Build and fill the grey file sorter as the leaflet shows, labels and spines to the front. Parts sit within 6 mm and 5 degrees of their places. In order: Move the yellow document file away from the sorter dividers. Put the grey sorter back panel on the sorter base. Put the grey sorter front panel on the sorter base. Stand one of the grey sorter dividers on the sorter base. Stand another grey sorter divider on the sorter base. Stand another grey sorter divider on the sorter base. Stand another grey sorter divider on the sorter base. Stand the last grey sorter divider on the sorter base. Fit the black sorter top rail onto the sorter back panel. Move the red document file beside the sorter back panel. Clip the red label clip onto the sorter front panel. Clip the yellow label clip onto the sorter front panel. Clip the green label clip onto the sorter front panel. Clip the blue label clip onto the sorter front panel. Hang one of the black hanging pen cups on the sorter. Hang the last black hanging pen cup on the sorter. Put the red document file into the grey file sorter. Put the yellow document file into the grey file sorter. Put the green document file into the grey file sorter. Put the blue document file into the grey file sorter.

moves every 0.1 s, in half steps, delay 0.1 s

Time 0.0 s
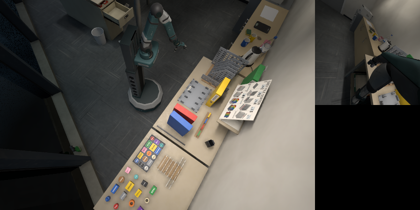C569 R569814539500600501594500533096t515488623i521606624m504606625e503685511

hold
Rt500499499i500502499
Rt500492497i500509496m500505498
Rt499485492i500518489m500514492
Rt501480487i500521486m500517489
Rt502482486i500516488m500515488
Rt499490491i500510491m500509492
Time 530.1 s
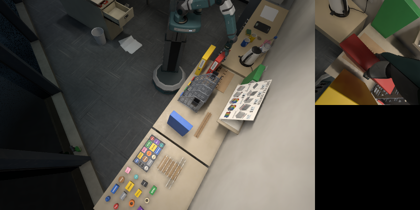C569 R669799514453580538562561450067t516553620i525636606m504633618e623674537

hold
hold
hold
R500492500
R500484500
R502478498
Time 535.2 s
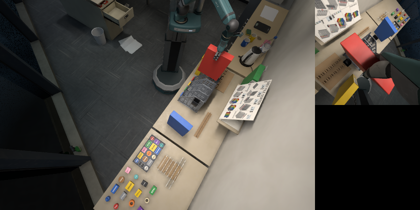C569 R635729464532580551459560431067t518553620i525636605m505633618e584649535

R504566499
R505578497
R505586495
R503590496
R503588496
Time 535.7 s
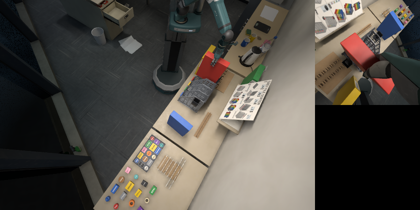C569 R636747464531580551459560431067t518553620i525636605m505633618e587653529

R502582498
R502572498
R500566500
R498564500
R498562500498500500500
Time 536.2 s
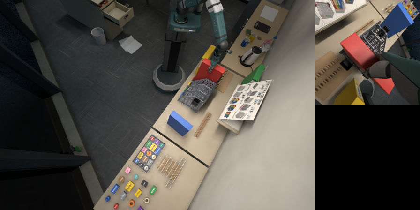C569 R637769463531580551459560431067t518553620i525636605m505633618e592660522

R500560500
R500556502
R497552504
R495546503
R493540503
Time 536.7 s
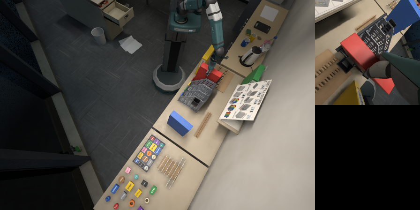C569 R637787464531580551459560431067t518553620i525636605m505633618e596668516

R493530503
R495524503
R498516502
R500512500
R500510500
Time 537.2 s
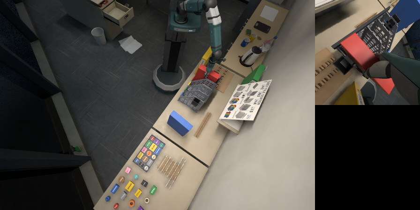C569 R636794464531580551459560431067t518553620i525636605m505633618e597672513

R498506500
R498504500
hold
R500500500
hold
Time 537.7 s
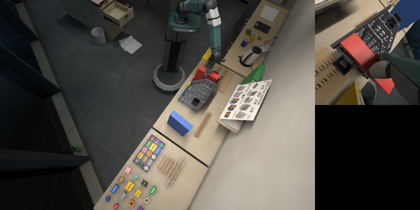C569 R636796464532580551459560431067t518553620i525636605m505633618e597673512

hold
hold
R496502499
R496510497
R496514497
R498512498
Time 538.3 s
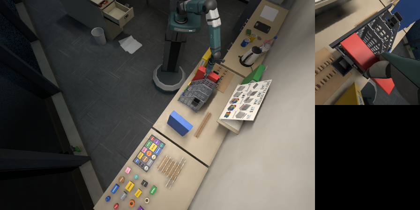C569 R636798464532580551459560431067t518553620i524636605m505633618e598674512

R498506498
hold
hold
hold
R500502502t506493503i504504496m500510493
Rt508492503i506503496
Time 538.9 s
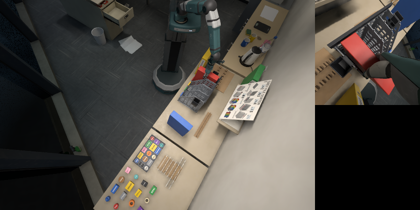C569 R636799463532580550459560431067t519553620i523636605m505633618e598675511

Rt507492503i506503496m500511492
R500502500t503494502i504503496
Rt500499501i500498502m500501500
Rt499500500i497497504m500498502
Rt499499500i496496505
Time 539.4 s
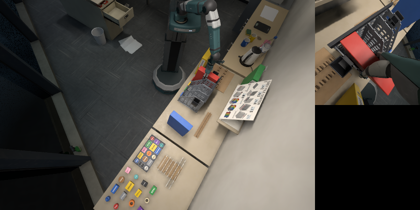C569 R636800463532580551459560431084t526544624i530641600m505645610e598676511

Rt500498500i495496504
R500500502t500499500i494496504
Ri494498502
Rt499502500i496498502
Ri501502498
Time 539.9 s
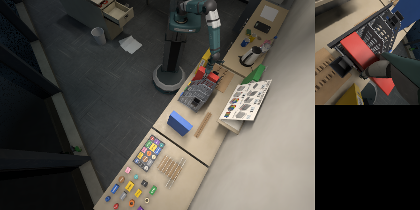C569 R636800463532580550459560431082t525543624i522637604m505643612e598676511

R500496500t502503499i506504495
R498476502t503502499i510504495
R498452502500502500500t503501499i511504495
R498438502t501501500
R498432502t500501500i500503497
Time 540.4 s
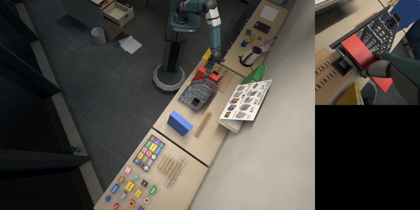C569 R636797464532580550459560431079t527546623i528638603m505643612e597672513

R500432500i494499501
R500436500t500499500i493498503
R500460500t500498500i495496504
R500484500t500497501i498497503
Rt500499500
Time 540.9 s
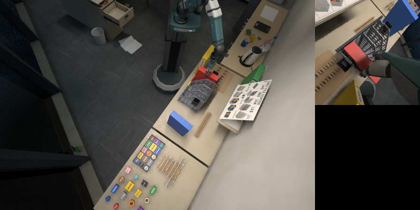C569 R635779464532580550458560431079t528546623i526638603m505643612e593664519

hold
Rt497487502i498478514m499472513
Rt490459502i496464520m499461512
Rt491446500i496475515m500475509
Rt492450495i498502498m500502494
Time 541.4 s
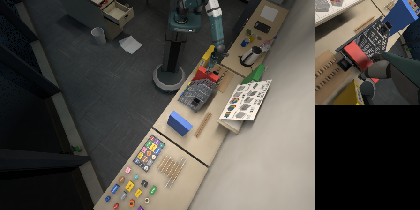C569 R635779464532580550458560431072t525532626i524618617m504619623e593664519

Rt495459487i499521486m500523484
Rt500468482i500518487m500518485
Rt502479486i500509493
Rt499489490i500505495
hold
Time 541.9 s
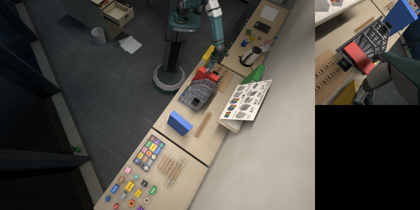C569 R635779464532580550458560431096t518467610i521627610m504630609e593664519

Rt497499498i500501499m500499502
Rt485507504i502495505m500496506
Rt493517512i503495505
Rt495515511i502495505m500496506
Rt497517509i501495504m500495505
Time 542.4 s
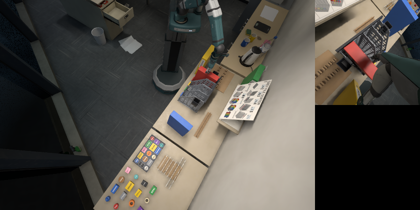C569 R635779464532580550458560431096t507470612i523626611m504628613e593664519

Rt497530509i500497503m500495505
Rt498531507i500499501m500497504
Rt502530505i500502500m500500502
Rt503519502i500503499m500502501
Rt502509501i500503499m500504500
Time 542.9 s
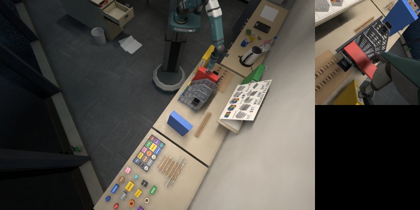C569 R635779464532580550458560431096t505508626i524622615m504623619e593664519

Ri500504498m500504500
Rt500501500i500504497m500504499
Rt500502500i500503498m500505499
Rt500504500m500505499
R499496514500492500500t501505500m500504499
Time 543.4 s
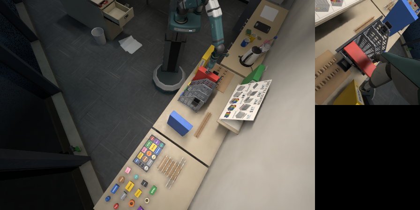C569 R635779464532580550458560431095t507518627i524628612m504628619e593664519

R500488533500478500500t501503500
R504486558500462500500t500501500
R506490580500446500500t499498500
R506498591500436500500t499497500
R507500593500430502500t499497500
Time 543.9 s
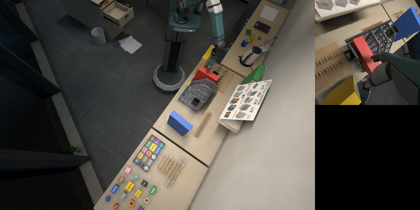C569 R636777475518581557478559423095t507522627i524629611m504633618e593659525

R507502593502430502500
R505502592502430502500t500498500
R505502592500428502500
R506502591500428500500
R505502592502430502500
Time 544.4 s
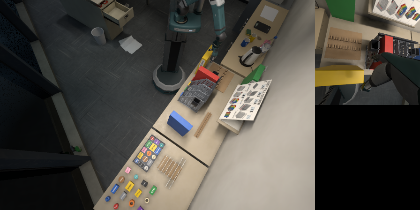C569 R636777500479581555529559425096t506518627i524629611m504633618e595653536

R505502594502430502500
R503504582502440502500t500499500
R499506559502458502500
R498506532502478500500
R500504512500492500500
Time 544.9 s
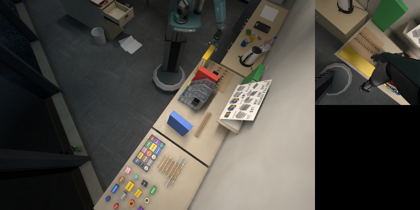C569 R636778520453580537563560451096t507518627i524629611m504633618e598649546

hold
hold
R500502500t499498500
R503512496500502500500
R507526495
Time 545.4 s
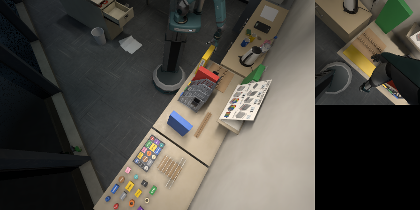C569 R636779523450580534566560455096t506517627i524629611m504633618e598649546

R507544497t500499500
R504558499
R500562500
R498560502
R495552503
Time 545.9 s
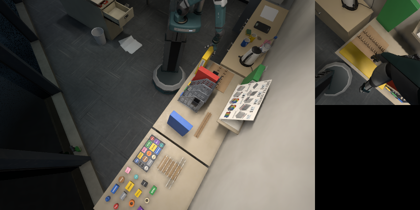C569 R637793522450579535565561455096t506515627i524629611m504633618e606656541

R495544503
R493530503
R493518505
hold
hold
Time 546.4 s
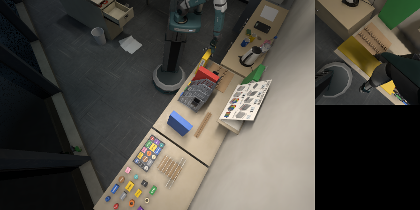C569 R636802523450580535565561455096t506515627i524629611m504633618e611662537

hold
Rt500496499
Rt500495499
Rt500503500
Rt503519500
Rt504522499
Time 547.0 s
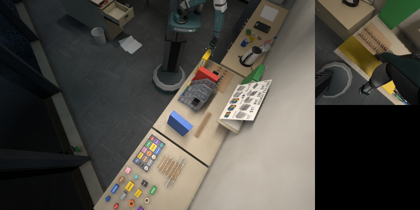C569 R636801523450580534566560455096t506512626i524629611m504633618e611662537

Rt504523497
Rt505523495
Rt504521495
Rt505519494
Rt504515494
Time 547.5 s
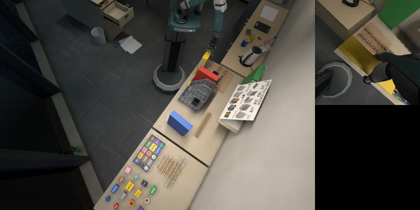C569 R636801523450580534566560455070t512546623i524629611m504633618e611662537

Rt507519490
Rm500498500
Ri500497502
Ri500495504m500497501
Ri499495504m500496502
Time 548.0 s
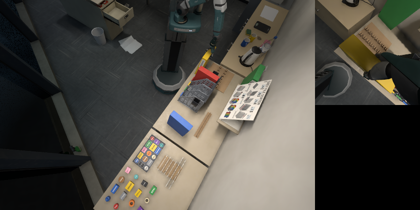C569 R636801523450580534566560455064t517554620i525631609m504634617e611662537

Ri499496503m500496503
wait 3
Rm500500501
Ri499497502
hold
Rm499498500
R500494500m499498500
R500486500m499499500
